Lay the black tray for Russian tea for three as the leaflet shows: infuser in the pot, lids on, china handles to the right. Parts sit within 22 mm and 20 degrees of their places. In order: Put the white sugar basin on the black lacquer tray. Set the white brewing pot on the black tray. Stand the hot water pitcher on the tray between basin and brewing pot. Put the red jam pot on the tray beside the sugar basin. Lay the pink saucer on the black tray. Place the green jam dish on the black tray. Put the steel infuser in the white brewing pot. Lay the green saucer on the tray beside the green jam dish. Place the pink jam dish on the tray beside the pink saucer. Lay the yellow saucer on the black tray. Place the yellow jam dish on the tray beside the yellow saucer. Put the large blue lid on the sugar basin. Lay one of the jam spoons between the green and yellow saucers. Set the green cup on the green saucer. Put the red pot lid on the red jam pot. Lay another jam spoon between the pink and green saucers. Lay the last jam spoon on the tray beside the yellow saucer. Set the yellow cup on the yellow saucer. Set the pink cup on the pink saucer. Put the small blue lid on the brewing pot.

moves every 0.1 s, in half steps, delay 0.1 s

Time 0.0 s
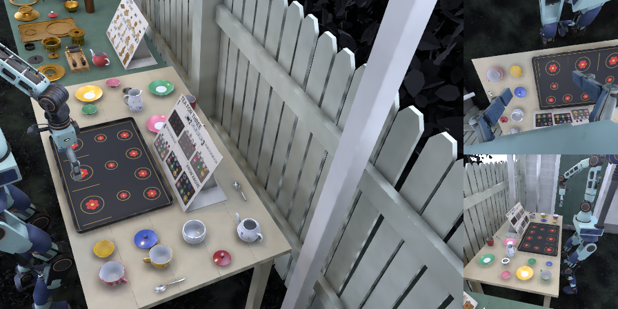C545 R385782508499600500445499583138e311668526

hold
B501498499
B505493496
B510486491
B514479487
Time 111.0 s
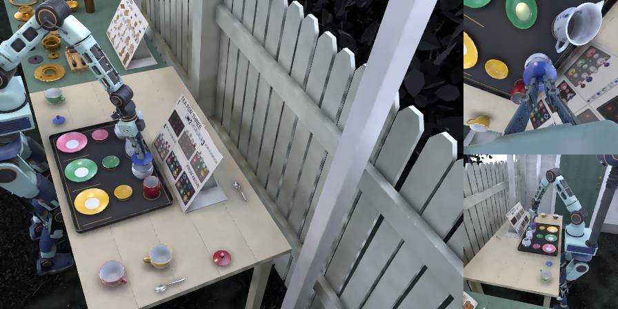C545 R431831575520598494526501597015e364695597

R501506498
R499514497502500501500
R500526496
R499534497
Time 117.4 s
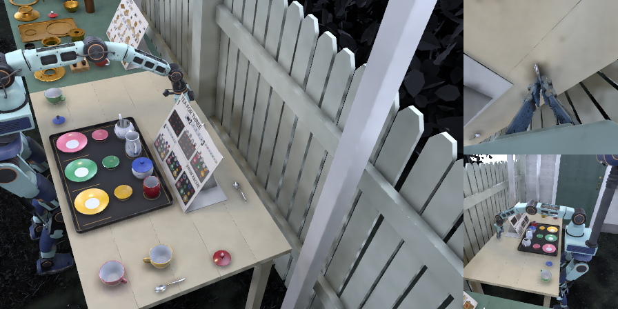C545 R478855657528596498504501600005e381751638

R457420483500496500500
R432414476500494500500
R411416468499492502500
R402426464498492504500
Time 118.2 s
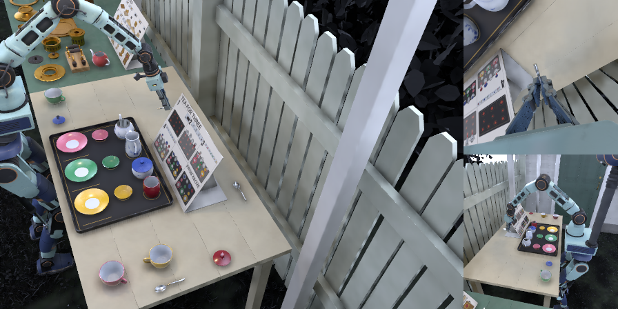C545 R444822645530595502493501600005e356695630

R388462448498488504500
R388470443498488504500
R389480435498488504500
R395488427498490504500
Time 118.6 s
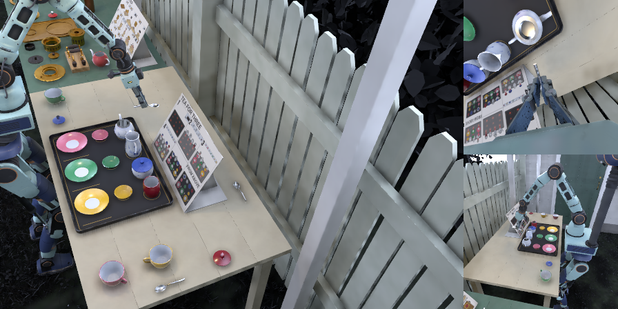C545 R420814633530595504484501599005e340680619

R404496413499490502500
R416502403499488502500
R434510403499490502500e472484438
R452516408499490502500e486494442
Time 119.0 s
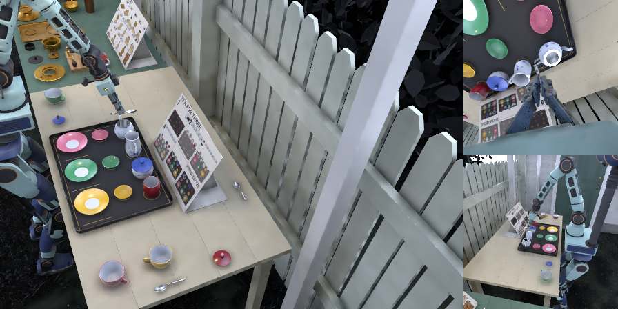C545 R402813617529595506477501597005e332674607

R462520413499492502500
R468526415499492502500
R471530417499492502500
R475536414499492502500e516514426
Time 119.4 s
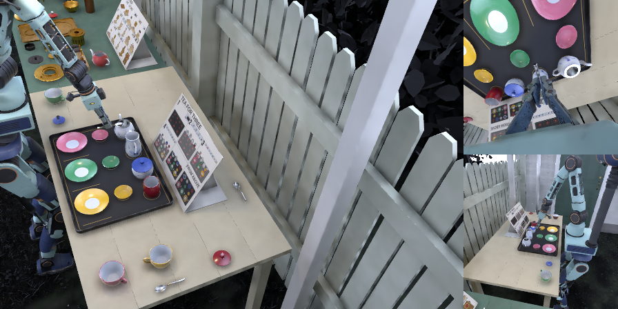C545 R392817599528596508470501595005e330673594

R474542412499494502500e515522414
R473548409498492499500e510530398
R473554400498492499500
R470562392498492499500
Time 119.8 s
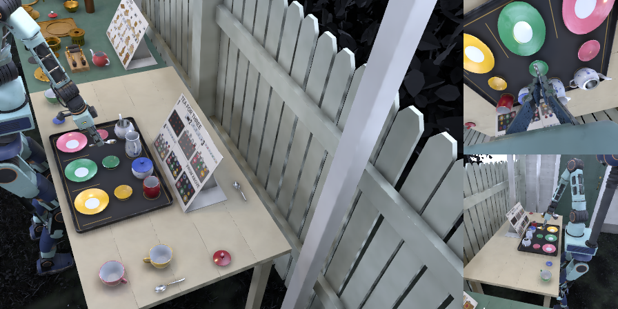C545 R386827578527596510464501593005e333681568

R469566394498492499500
R467566399500492500500
R469558418499494502500
R472548438497496501500
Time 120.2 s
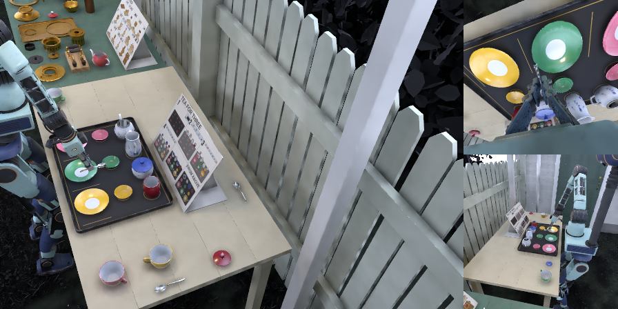C545 R380841556526596512458500591005e330693545

R478532458
R485520475
R492510489
hold
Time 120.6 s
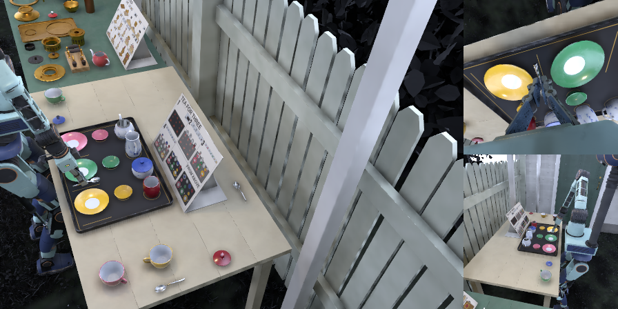C545 R376848548526596512457501590005e328698539

hold
hold
R498508504
R499518506502498501500
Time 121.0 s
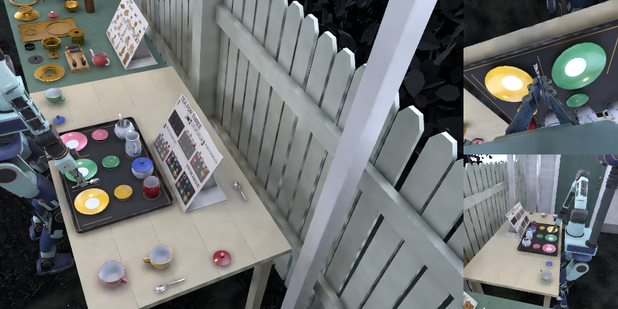C545 R375848548526596511457501590005e328698539

R500528504
R501530503
R500524500
R500514500500500500510
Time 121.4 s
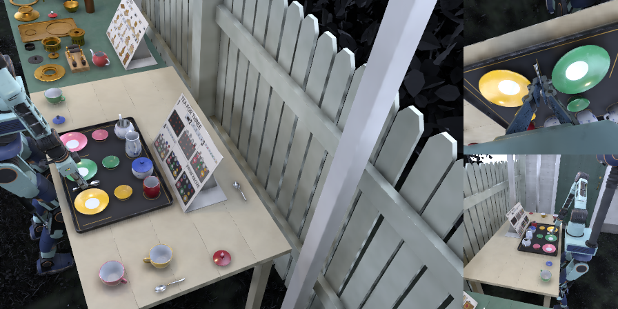C545 R375854549526596512456500590005e330704535

R500506500500500500509
hold
hold
hold
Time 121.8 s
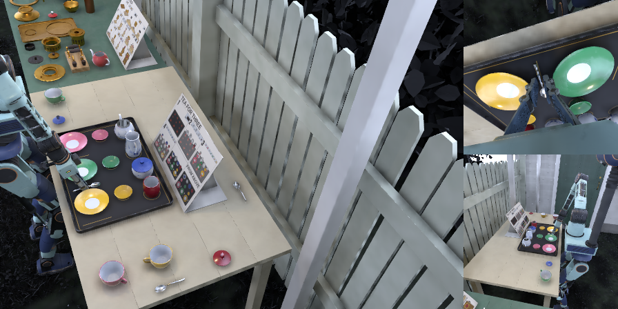C545 R375855549526596512456500590015e330705534

hold
R500490500
R499476502
R502462514500498500500
R507454532502494501500
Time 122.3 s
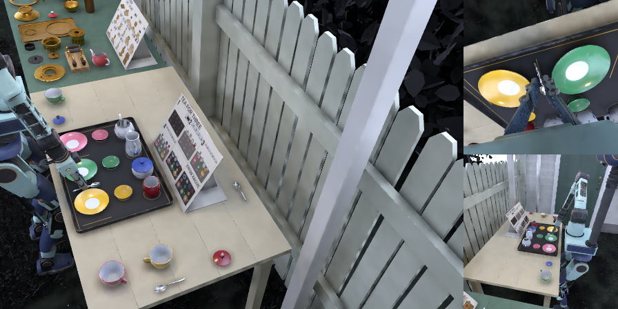C545 R375850550526596512456500590015e329700538

R512454562499490502500
R516458590498486504540
R519462612498480504540
R521466621497476505540
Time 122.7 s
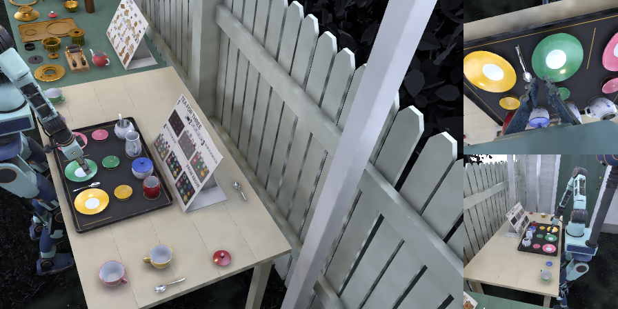C545 R379841568522596514446500584024e335690552

R519470625497474505540
R520472628497472505540
R518476627497472505540
R515480630497470505540
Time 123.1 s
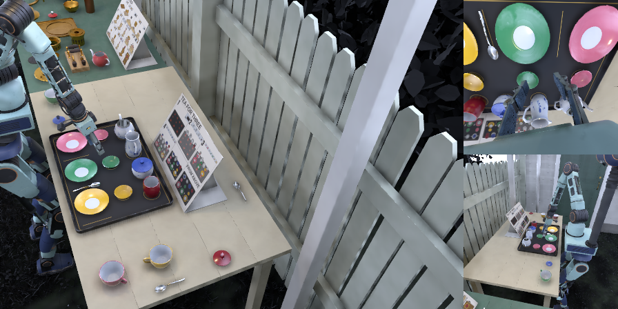C545 R382836591516598515433500574072e343685571

R511484632497468505527
R504486633496466505500e509492618
R494490631496466503500e499496615
R483494632496466503500e493500606
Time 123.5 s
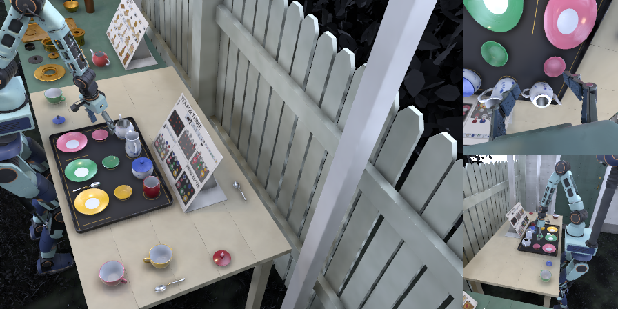C545 R384832622509599514415500553106e347681603

R461498626494466504500e482502596
R441500616494468504500e471500586
R421502604495466502500
R406504592495466502500
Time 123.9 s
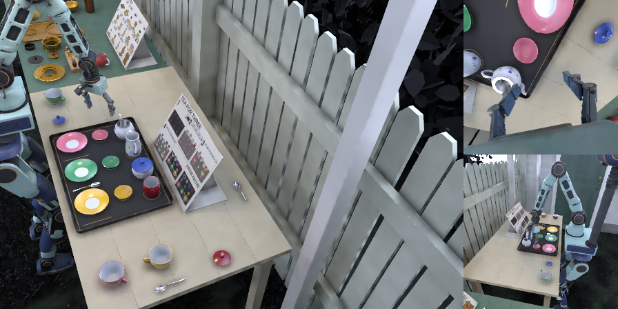C545 R374832644503599511406499534106e343681618

R397506579495468502500
R392508572495468502500
R385510567495468502500
R383512563495470502500
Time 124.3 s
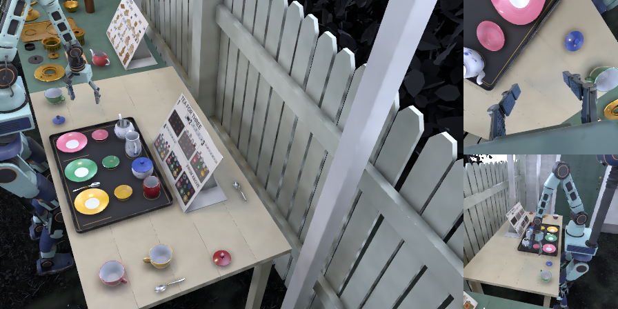C545 R352833661501600507401500510106e332681633

R384514561495472502500
R383514561495474502500
R389514559496476503500
R394514558497478501500
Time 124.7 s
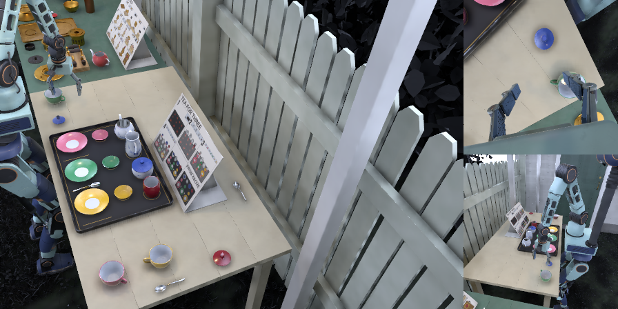C545 R324837676499600501401500487106e313684649

R414512554497482501500
R433510545497488501500
R459508534499492502500
R478504523
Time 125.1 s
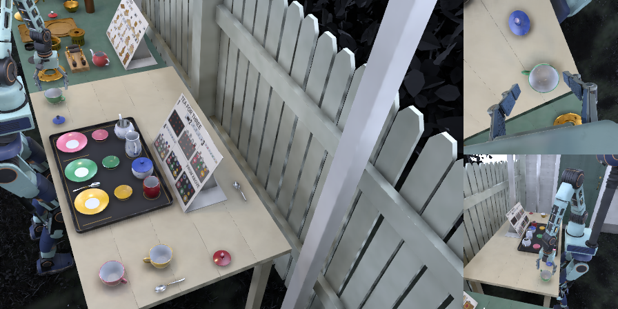C545 R310839685500600499402500478106e303686655

R489502513
hold
hold
hold
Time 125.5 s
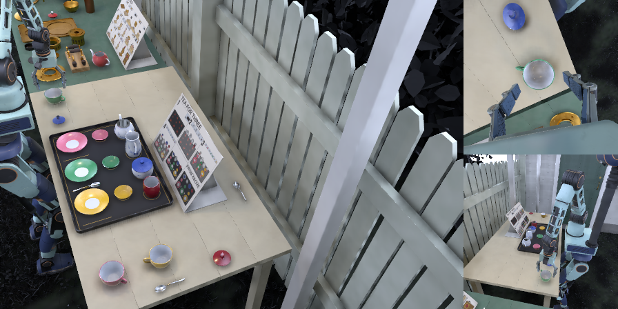C545 R308840687499600499403499477106e301688656

R504504495
R506512492500500500488
R505526489500502500500
R504536491498504499500
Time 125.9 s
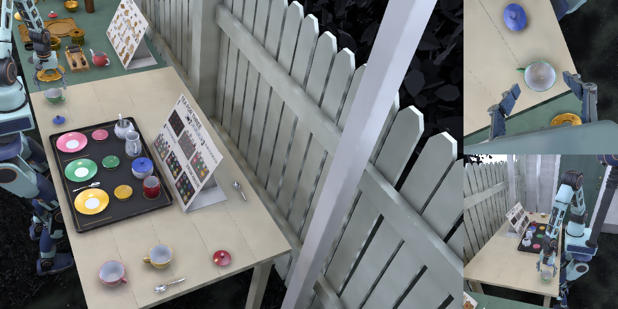C545 R309842686499600500403499478098e303689658

R503536495
R502530501
R500522500
R500512500
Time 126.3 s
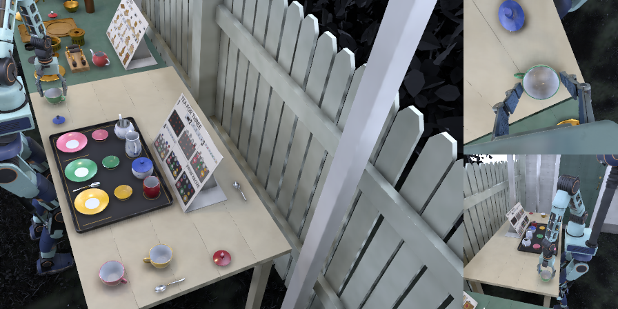C545 R310849685500600499402499479094e304693663

R500504500
hold
R500500500502500501481
hold
R500502500
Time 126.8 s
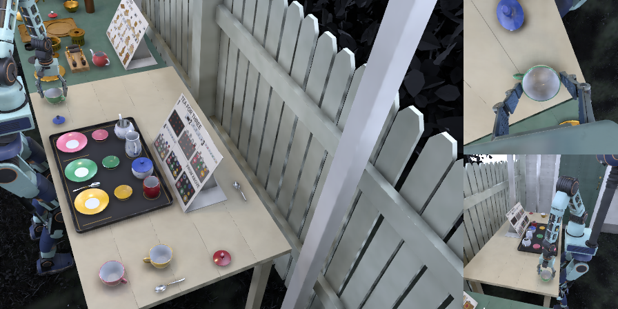C545 R310850685500600499402499479091e305695664

hold
hold
hold
R500502500500500500490
hold
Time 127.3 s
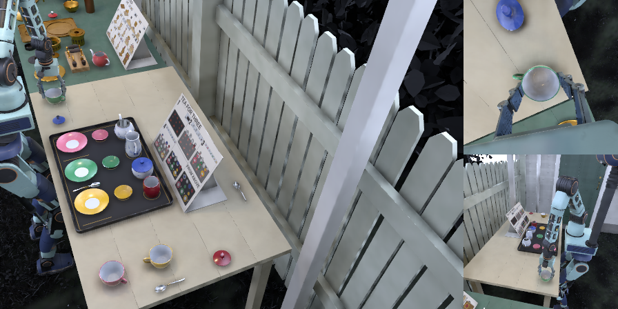C545 R310850685500600500402499479081e305695664

hold
hold
hold
R500492500
R503480499
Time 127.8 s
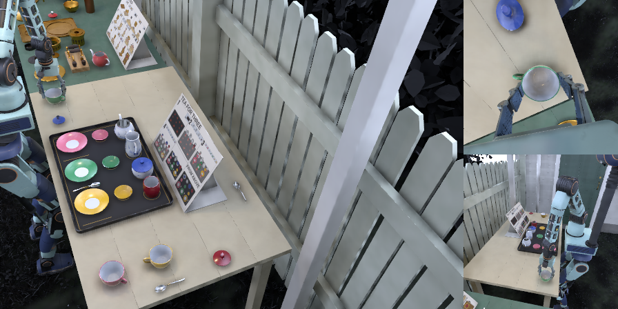C545 R310849685500600499402499479081e305695664

R513464495500502500500
R529456490498506499500
R558458481498508499500e518470462
R582468473500510500500e539476466
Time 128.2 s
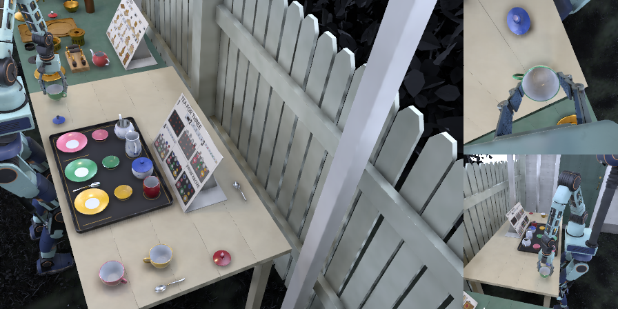C545 R316841683500600499402500482081e306688656

R602478459500514500500
R611482445500518500500
R608488434500518500500
R603492425499520497500
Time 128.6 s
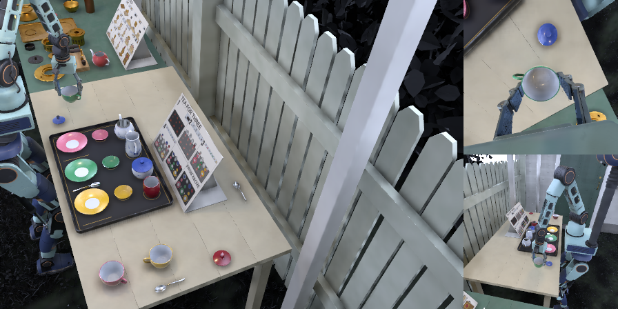C545 R336837674499600500400499493081e317685650

R596496413499522497500
R588496407498522499500
R580498399498522499500
R574500394498522499500
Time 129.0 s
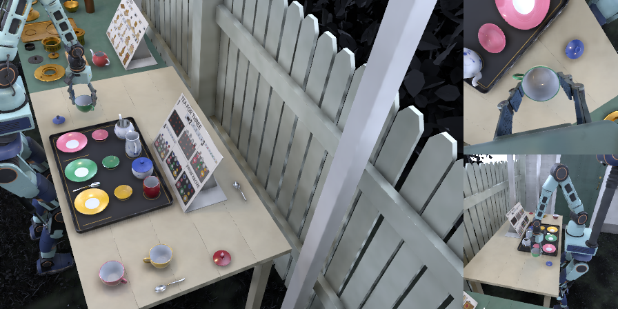C545 R358836652499600500401499511081e334683636

R565500389499524497500
R558500386498524499500
R547500381498524499500
R539500379498522499500
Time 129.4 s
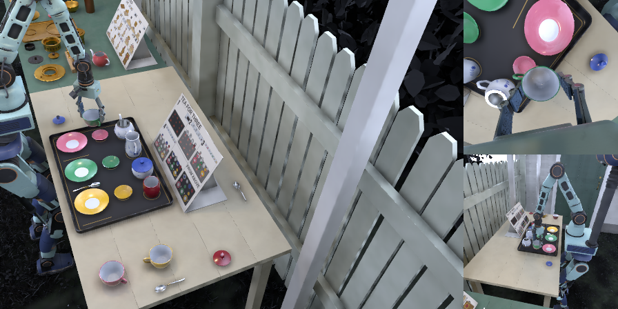C545 R370836627499600500404499528081e344682621

R527500375498522499500
R517502373498522499500
R503504370498520499500e512502430
R491504371498520499500e507502430
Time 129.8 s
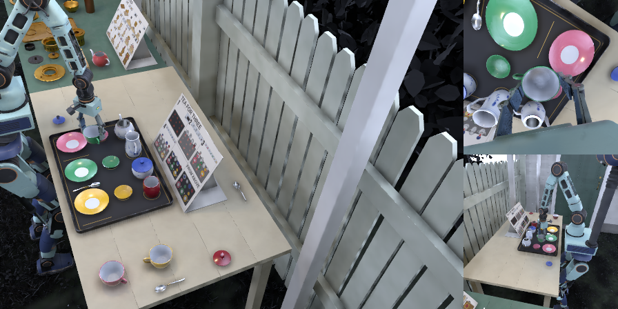C545 R374836604499600500409499541081e348682607

R480506377497518501500e504504424
R475508386497516501500e501506425
R478510403498512499500e498508437
R483510425498508499500e499508451
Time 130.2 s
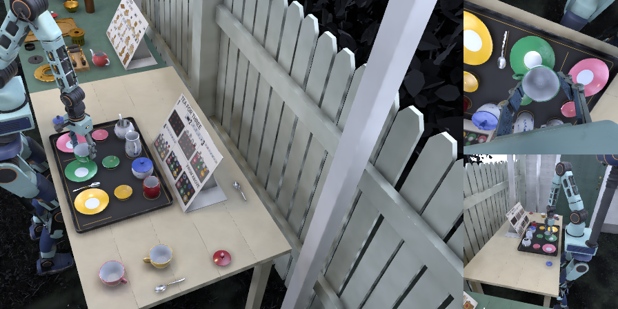C545 R370838576500600501415499553081e349683586

R491508449497506501500e501508470
R499506470e503508484
R502504487e504504495
Re502502501
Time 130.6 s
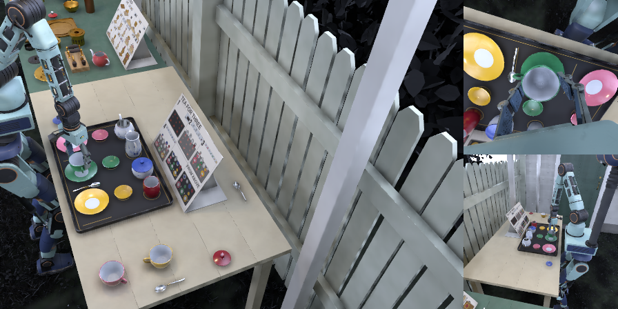C545 R369840569499600500417499555081e349685581

hold
hold
R496508505
R494516508
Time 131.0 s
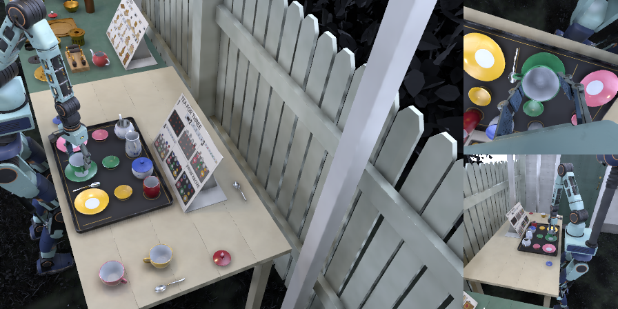C545 R368840569499600499417500555081e350685581

R495526506503500499500
R496530503
R500524500
R499514502500500500515
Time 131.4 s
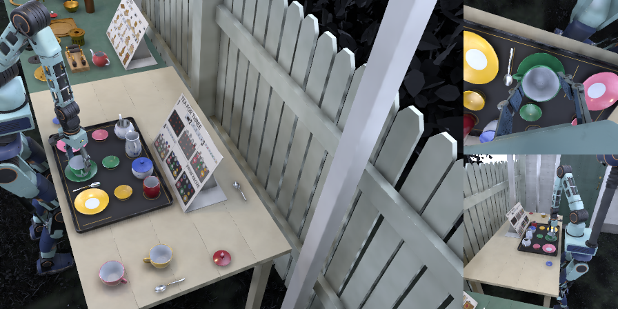C545 R368846570499600501417499555081e354690577

R499506502
R500502500
hold
hold
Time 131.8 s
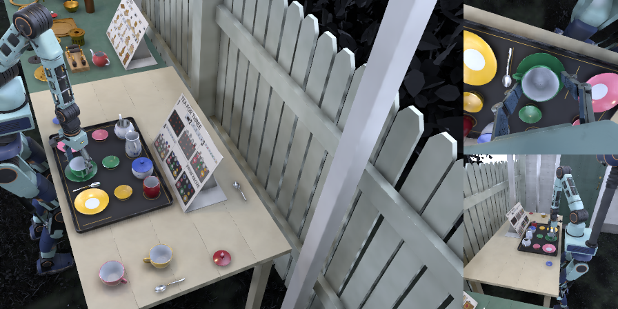C545 R368847570499600501417499555096e354690577

hold
R500490500
R502480501
R502470501
R508466502
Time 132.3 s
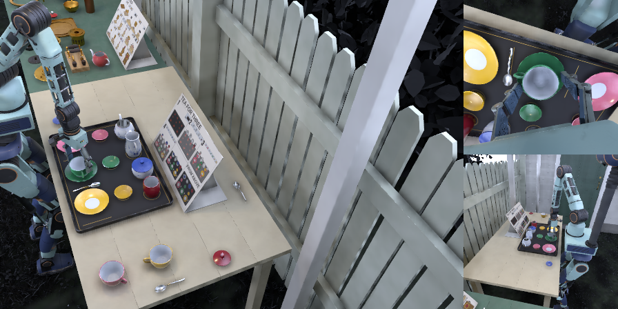C545 R368844570499600501417499555096e351687579

R522470506
R539478512
R559478515
R573474520
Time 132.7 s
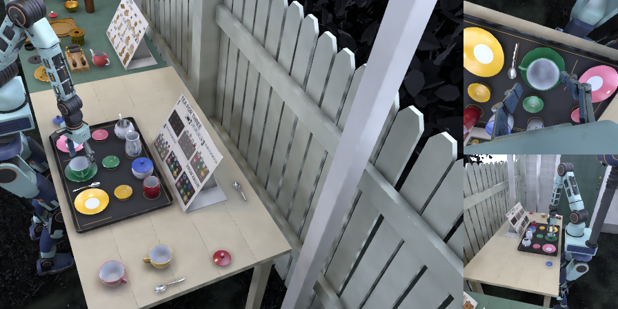C545 R374838572499600501417499555096e350685585

R571474519
R560478518e512502530
R545484513e509502522
R527490509
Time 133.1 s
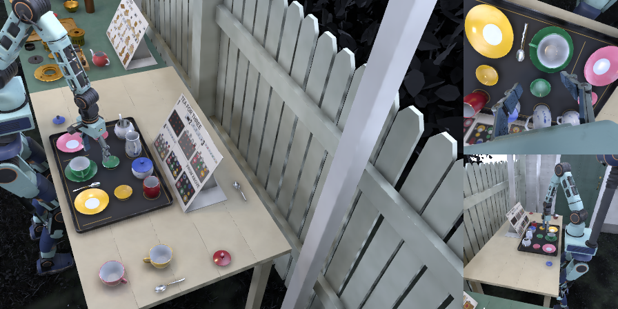C545 R388833575499600500417499555096e352685591

R512496503
R504498500
hold
hold
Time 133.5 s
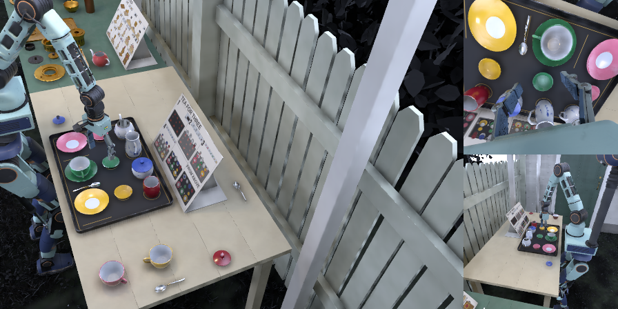C545 R391832576499600500417499555096e352685592

hold
B500498500
B500495500
B500492500
B500489500
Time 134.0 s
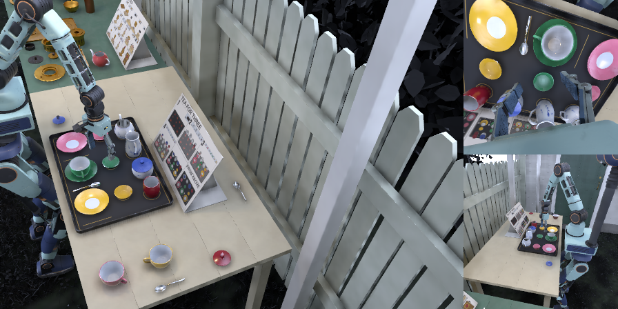C545 R391832575499600500417499555096e353685590

B500487500
B500485500
B500483500
B500480500
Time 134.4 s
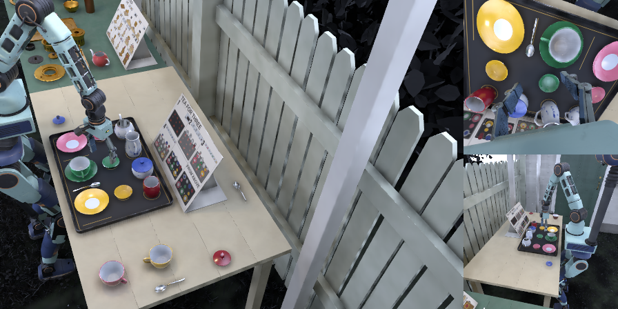C545 R394832570499600500417499555096e355685584

B500478500
B500476500
B500474500
B500471499
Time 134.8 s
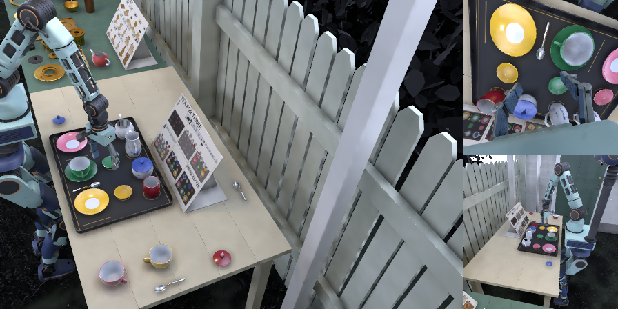C545 R397832562499600500417499555096e359685578

B500470499
B500468500
B500467500
B500466500
